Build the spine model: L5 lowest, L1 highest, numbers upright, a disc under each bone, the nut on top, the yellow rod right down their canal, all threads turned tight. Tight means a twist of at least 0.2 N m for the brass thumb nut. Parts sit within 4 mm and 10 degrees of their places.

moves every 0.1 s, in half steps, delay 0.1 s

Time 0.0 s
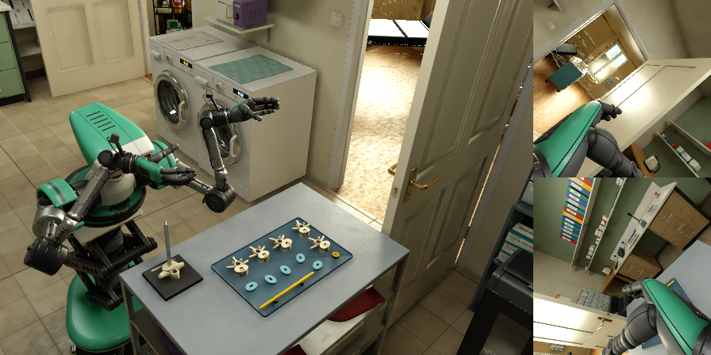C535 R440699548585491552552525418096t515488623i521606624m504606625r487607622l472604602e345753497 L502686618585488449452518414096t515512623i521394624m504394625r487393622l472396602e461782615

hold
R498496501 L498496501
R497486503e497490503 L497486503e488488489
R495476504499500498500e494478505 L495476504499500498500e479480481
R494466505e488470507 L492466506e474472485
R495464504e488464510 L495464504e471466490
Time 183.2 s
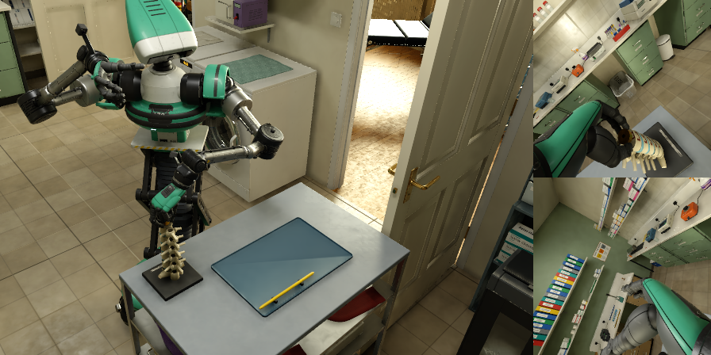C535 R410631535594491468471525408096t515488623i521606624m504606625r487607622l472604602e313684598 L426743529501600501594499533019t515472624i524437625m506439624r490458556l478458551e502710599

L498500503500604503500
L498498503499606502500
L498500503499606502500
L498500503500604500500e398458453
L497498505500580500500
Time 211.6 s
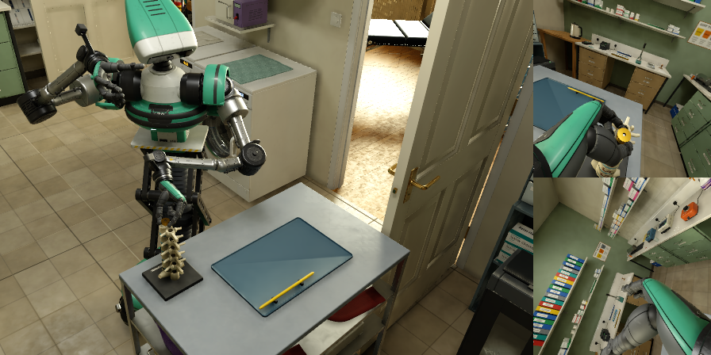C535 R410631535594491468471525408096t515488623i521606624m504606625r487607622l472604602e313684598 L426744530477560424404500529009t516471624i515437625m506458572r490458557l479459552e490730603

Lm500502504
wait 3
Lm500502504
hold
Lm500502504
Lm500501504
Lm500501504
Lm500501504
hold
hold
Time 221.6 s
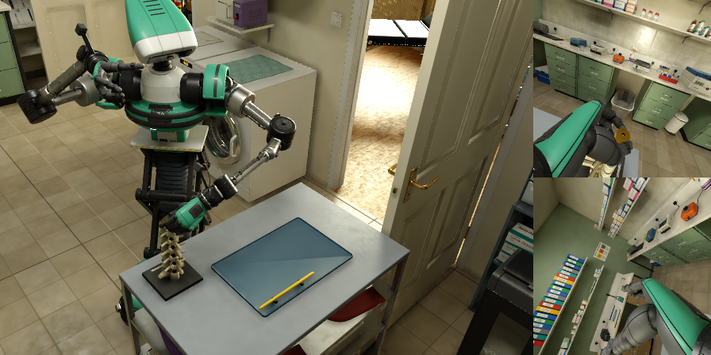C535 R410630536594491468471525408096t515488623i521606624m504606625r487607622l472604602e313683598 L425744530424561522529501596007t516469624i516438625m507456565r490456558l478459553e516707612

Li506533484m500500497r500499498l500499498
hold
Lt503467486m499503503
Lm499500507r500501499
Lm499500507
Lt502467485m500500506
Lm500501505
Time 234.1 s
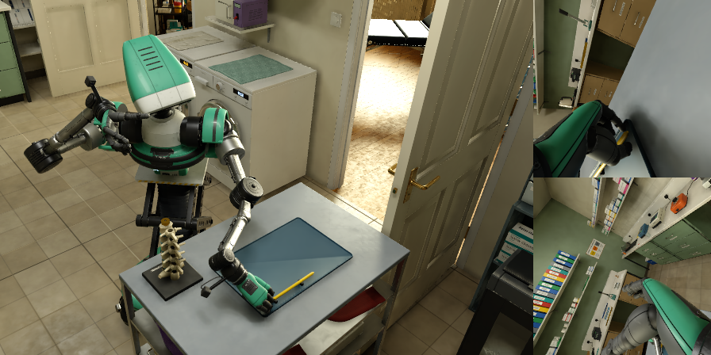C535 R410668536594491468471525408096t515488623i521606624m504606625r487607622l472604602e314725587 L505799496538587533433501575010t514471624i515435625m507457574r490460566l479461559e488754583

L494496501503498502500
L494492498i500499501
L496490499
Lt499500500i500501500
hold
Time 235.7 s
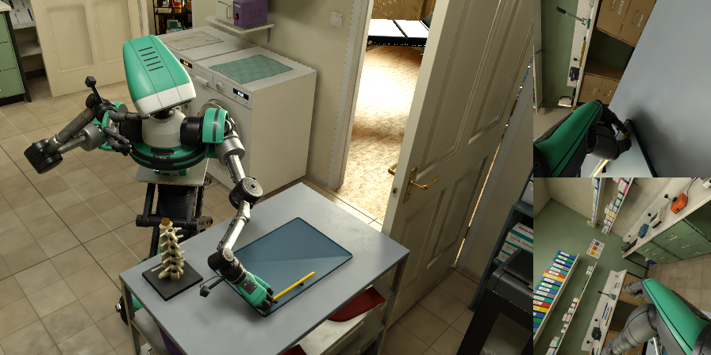C535 R410668535594491468471525408096t515488623i521606624m504606625r487607622l472604602e314725587 L504798496536587534433499574000t515464625i516442626m507457574r490460566l479461559e487753582

Lt501490496i502515495m500500497r500500497l500500497
L500496500t501489496m500500497l501500497
L499486502497500505500m500500497r500500497
L502470504490500510500i502512496m500500497r500500497l501499498
L510446507482500519500m500500497l500500498e553492525
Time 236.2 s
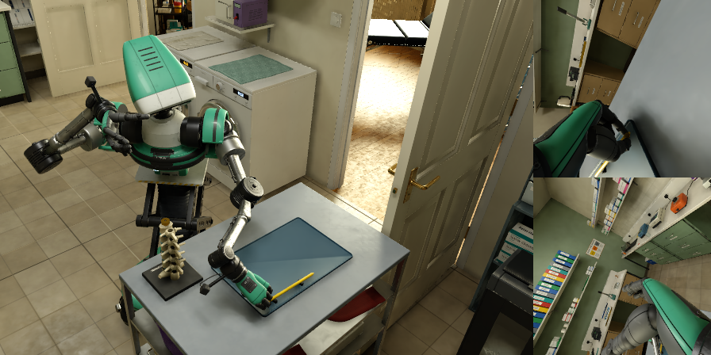C535 R410668535594491468471525408096t515488623i521606624m504606625r487607622l472604602e314725587 L504795496533589531433499574000t515464624i516445626m507456570r490460562l479460556e490753583

L515422510473500528500t501488496m500500497r500500497l500500498e570488536
L522406518468498536500m500500497l500500498e577488547
L529398525464498541500
L537398531463498542500m500500497r500499497l500499498
L542402537463500542500
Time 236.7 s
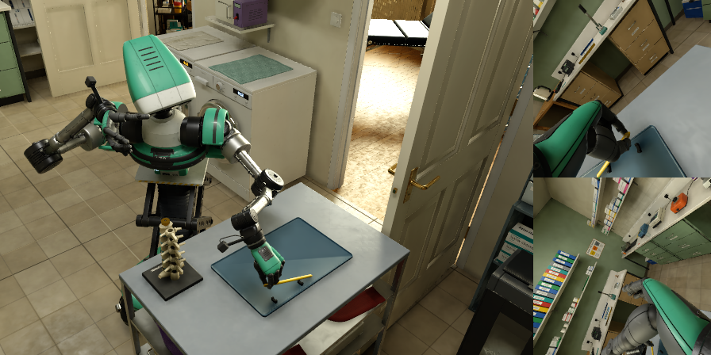C535 R410668535594491468471525408096t515488623i521606624m504606625r487607622l472604602e313725587 L510769501498600499433499574000t515464624i516445626m507456565r490459558l479460552e510750597

L546408542463500542500
L550414544463500542500m500499498r499499499l500499499
L556424549463498542500
L559432551463498542500e558468609
L554440548466500538500r500498499e542478597
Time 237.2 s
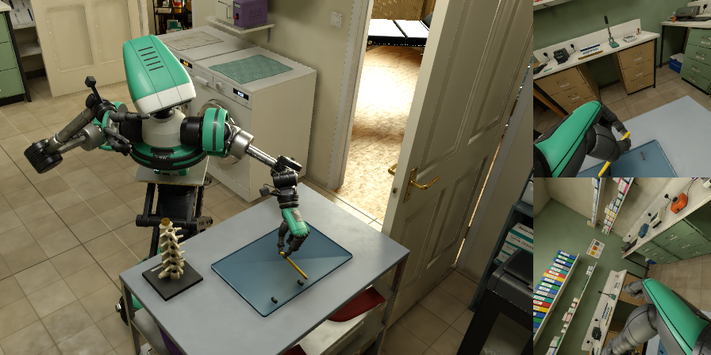C535 R410668535594491468471525408096t515488623i521606624m504606625r487607622l472604602e313725587 L523748513462586466432499574000t515464624i516444626m507455563r490458556l478458551e527746622

L545446544470502533500e515514566
L543454543473502532500
L542450544472502534500
L525442542474508531500
L476432524485522519500
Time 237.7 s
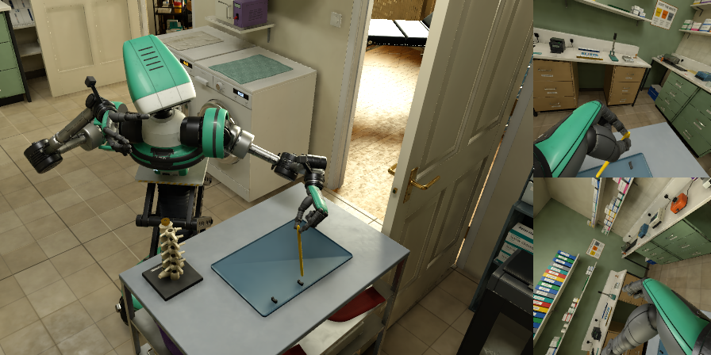C535 R411668535594491468471525408096t515488623i521606624m504606625r487607622l472604602e313725587 L530732523438560450437499578000t515464624i516444626m507455563r490457556l478458551e526756631

L428426506493534510500
L403422496498540506500
L400424493499540502500
L409430495499536502500
L419438494499534504500
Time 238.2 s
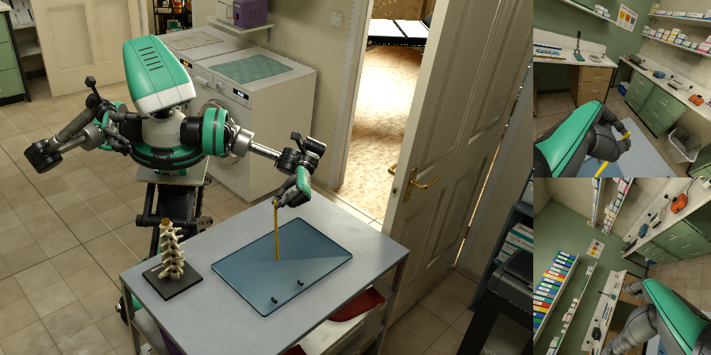C535 R410668535594491468471525408096t515488623i521606624m504606625r487607622l472604602e313725587 L505712523422557474468499595000t515464624i516444626m507455563r490457556l478458551e529742625

L414436494499536504500e475480421
L404428491499538504500e456488396
L393422489499540504500
L392422490498540503500
L394426494498540503500
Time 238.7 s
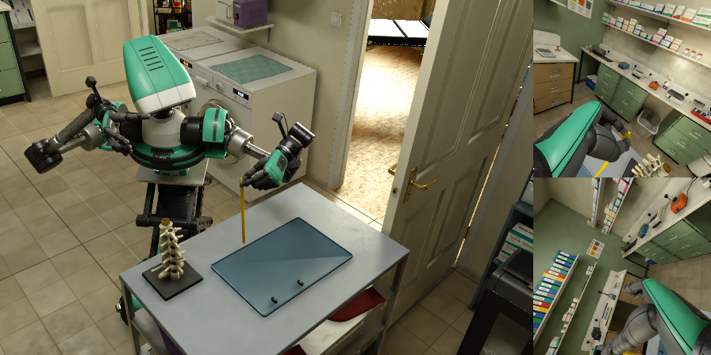C535 R410668535594491468471525408096t515488623i521606624m504606625r487607622l472604602e314725587 L480694522416555501500499600000t515464624i516444626m507455563r490457556l478458551e517734600

L397430494499538502500
L400442493500536503500
L400456493500534503500
L403474493500532503500
L406488495500530503500
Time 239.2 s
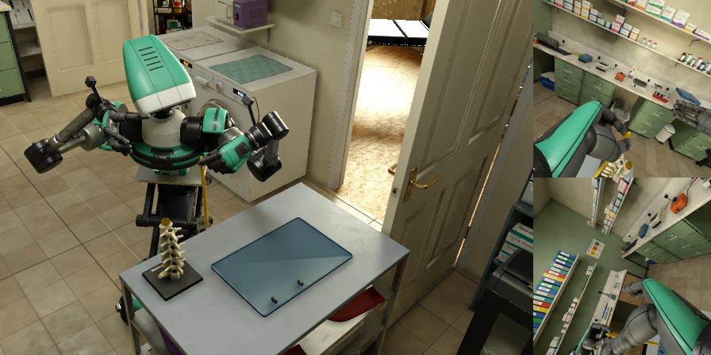C535 R410668535594491468471525408096t515488623i521606624m504606625r487607622l472604602e314725587 L450680522422553532537499593000t515464624i516444626m507455563r490457556l478458551e498721583

L412496497499528504500
L417500496499526502500
L435500496499520502500
L455500498500512503500
L478500500
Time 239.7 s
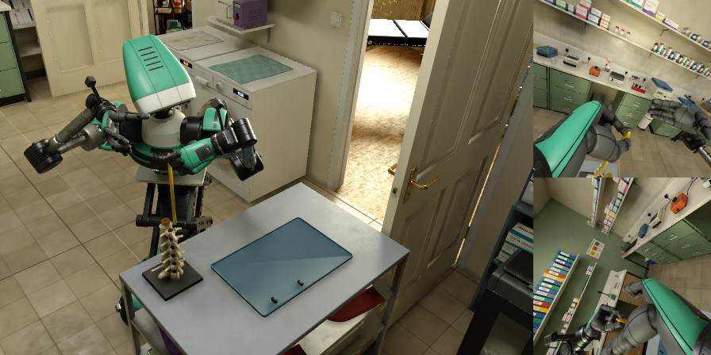C535 R410668535594491468471525408096t515488623i521606624m504606625r487607622l472604602e314725587 L433680522428552546554499584000t515464624i516444626m507455563r490457556l478458551e485718577

L494500501500502500500
hold
hold
L496510502503498502500
L494520505507498505500
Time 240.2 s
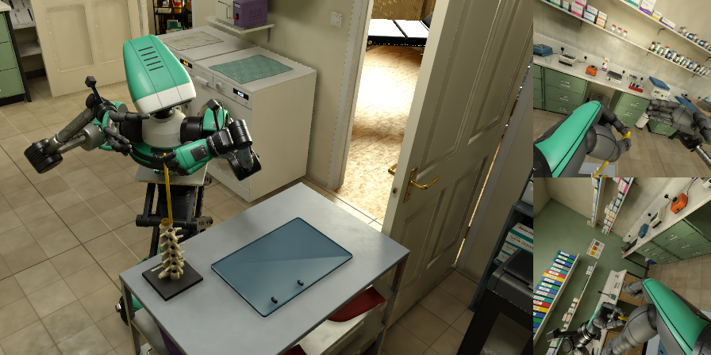C535 R410668535594491468471525408096t515488623i521606624m504606625r487607622l472604602e313725587 L432682522428551547554499584000t515464624i516444626m507455563r490457556l478458551e485719577

L498526503507500505500
L500526503
L500520503
L499512502e509510504
L500506500
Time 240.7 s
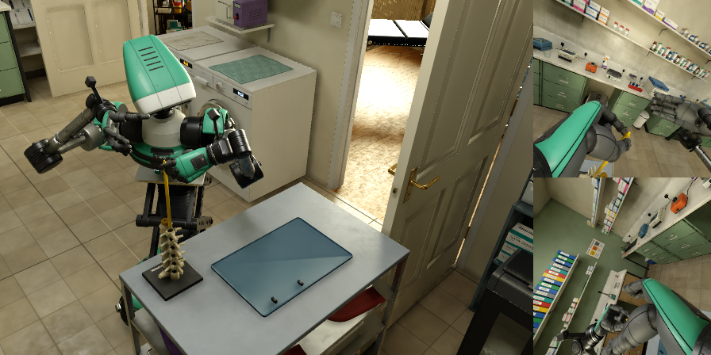C535 R410668535594491468471525408096t515488623i521606624m504606625r487607622l472604602e313725587 L432687523427548548554498584000t515464624i516444626m507455563r490457556l478458551e488725578

hold
hold
hold
L499500502
L499504502
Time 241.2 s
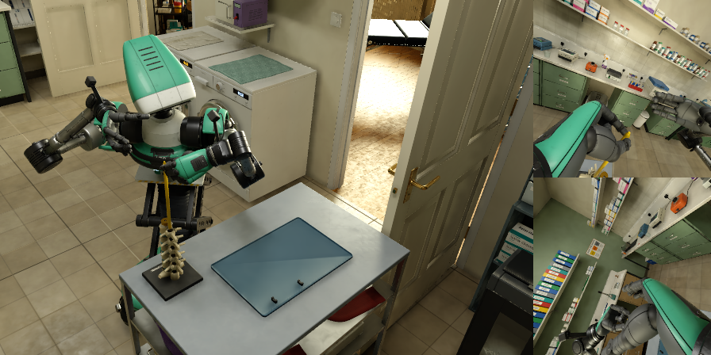C535 R410668535594491468471525408096t515488623i521606624m504606625r487607622l472604602e313725587 L432688523427548548554498584000t515464624i516444626m507455563r490457556l478458551e488726578

L500510500
L502516501
L502522501
L500528500
L499538502
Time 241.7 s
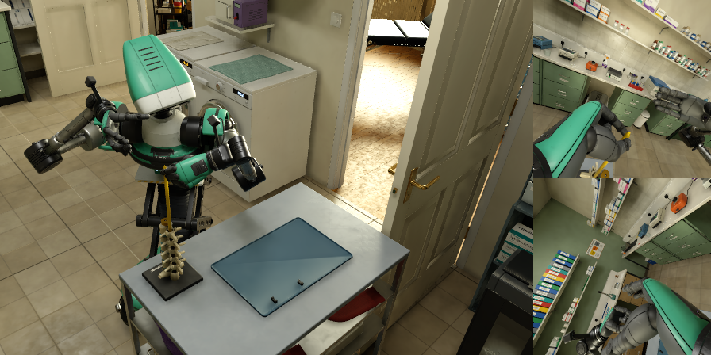C535 R410668535594491468471525408096t515488623i521606624m504606625r487607622l472604602e313725587 L432694522427548548554498584000t515464624i516444626m507455563r490457556l478458551e489730578

L499546502t503488496
L502558501
L502568501
L500574500
L500576500
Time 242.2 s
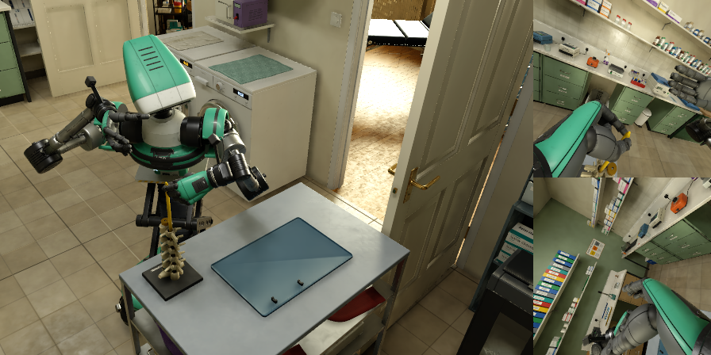C535 R410668535594491468471525408096t515488623i521606624m504606625r487607622l472604602e313725587 L432709523427548548554498584000t516464624i516444626m507455563r490457556l478458551e493743582

L502578501
L500578500e516546526
L500576500
L502572501
L500562500
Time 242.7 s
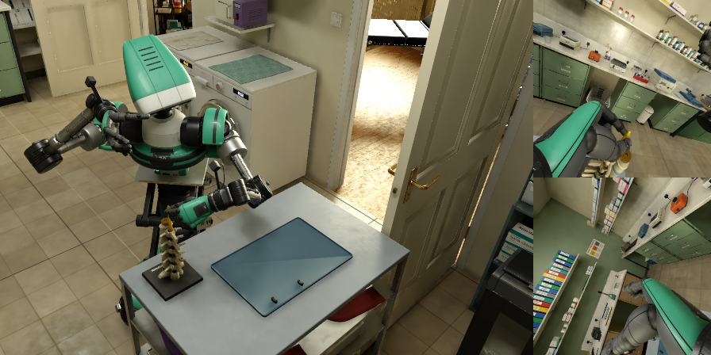C535 R410668535594491468471525408096t515488623i521606624m504606625r487607622l472604602e313725587 L432731523427548548554498584000t516464624i516444626m507455563r490457556l478458551e496755588

L499550502
L499536502t501489496
L500524500500498500500
L502516501
L502510501
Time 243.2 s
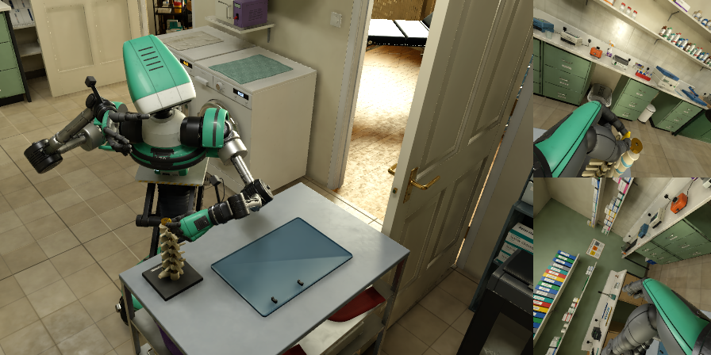C535 R410668535594491468471525408096t515488623i521606624m504606625r487607622l472604602e314725587 L432740523426548548554498584000t516464624i516445626m507455563r490457556l478458551e497760591

hold
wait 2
L500498500t501494498i501506498
L503496500t499500500i500501500
L507494497501500498500t500501500i500499500
L512490494t500501500i500498500
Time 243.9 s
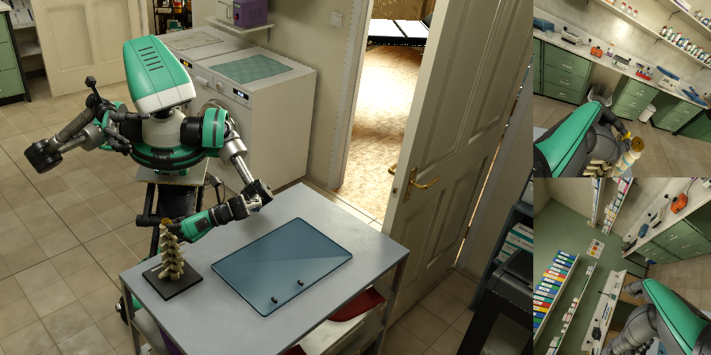C535 R410668535594491468471525408096t515488623i521606624m504606625r487607622l472604602e314725587 L432740522427548548554498584001t515466624i516444626m507455563r490457556l478458551e497760591

L525480486t501502500i500498500
L537466479t500505500i499493500m500500502r500501502l500501501
L544446475t500509500i499490499m500501505r500502504
L546436476t500506500m500503506r500504505l501502505
L538442495496494495500t500503500m500501506r500501506l501501504
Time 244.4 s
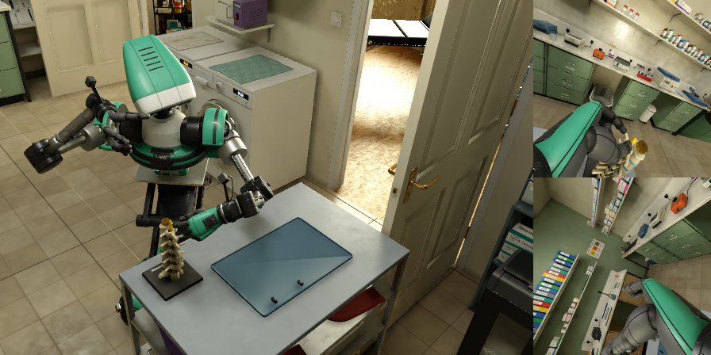C535 R410668535594491468471525408096t515488623i521606624m504606625r487607622l472604602e314725587 L442729516427548548553497584013t515473624i515435625m507457567r490459559l478460553e496750586

L528454519492486490500r500500504
L519462553489476480500m499499504r500499503l500500502
L512470581487466469500r500500502
L507472595488462465500r500500502l500500502e582488572
L503474597491462464500m500500502
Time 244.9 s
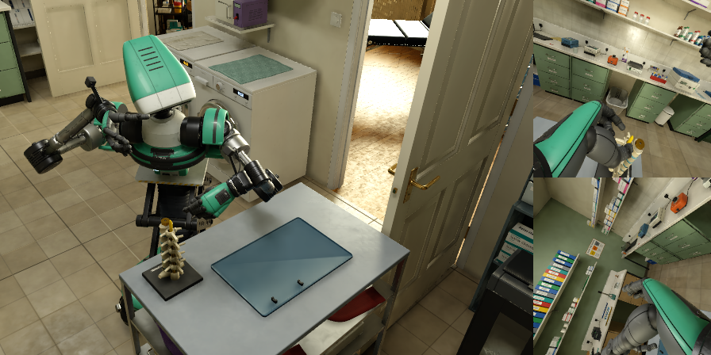C535 R411668535594491468471525408096t515488623i521606624m504606625r487607622l472604602e314725587 L447721528429565527533497594014t515474624i515432625m506457572r490459564l478461557e512748598

L500480590495464465500r500500501l500500502
L502486577497468469500
L502492546498482482500
L501498516l501500501
L502500501501500498500
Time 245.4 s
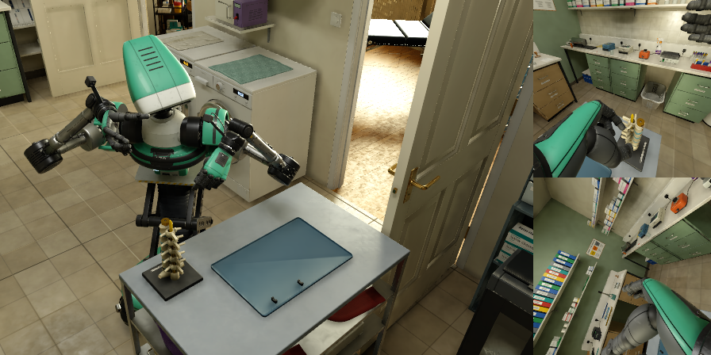C535 R410668536594491468471525408096t515488623i521606624m504606625r487607622l472604602e314725587 L449718546443582506506497600014t515474624i515432625m506457574r490459566l478461559e521741607

hold
hold
hold
hold
hold
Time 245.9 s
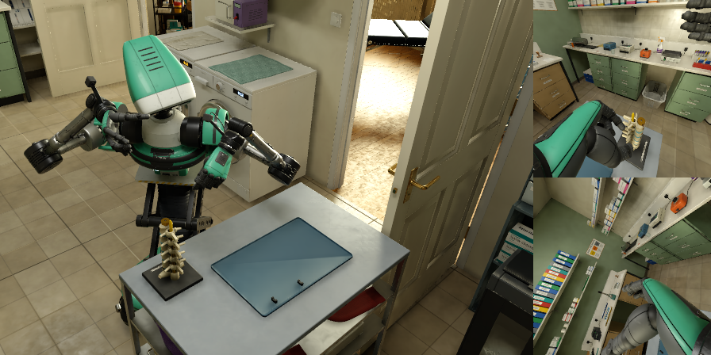C535 R410668535594491468471525408096t515488623i521606624m504606625r487607622l472604602e314725587 L449718546443582506506496600014t515474624i515432625m506457574r490459566l479461560e521741607

hold
hold
hold
hold
hold
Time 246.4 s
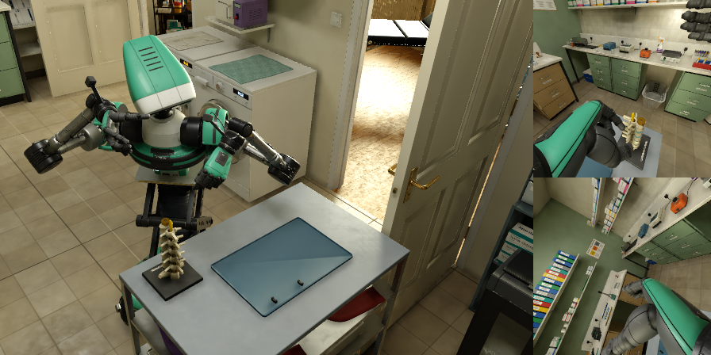C535 R410668535594491468471525408096t515488623i521606624m504606625r487607622l472604602e314725587 L449718546443582506506496600014t515474624i515432625m506457574r490459566l479461560e521741607

hold
hold
hold
hold
hold
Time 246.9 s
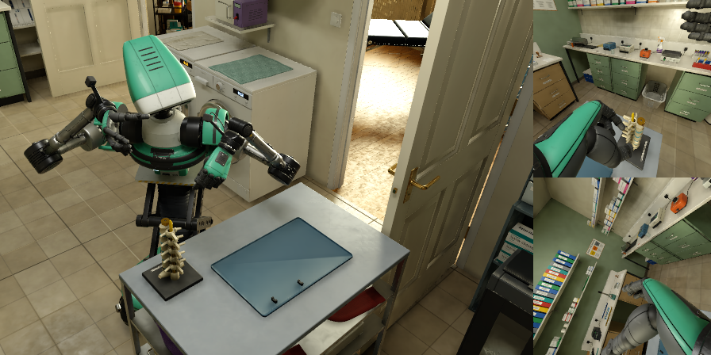C535 R410668535594491468471525408096t515488623i521606624m504606625r487607622l472604602e314725587 L449718546443582506506496600014t515474624i515432625m506457574r490459566l479461560e521741607

done
